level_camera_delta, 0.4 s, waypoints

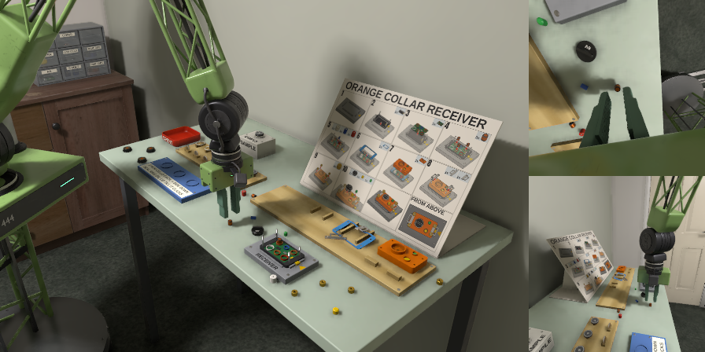R -86 564 899, 0 100 0, -78 0 -63, 21. Camera 1410, -1 46 89, 100 1 0

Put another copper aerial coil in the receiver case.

R500524499500500500500
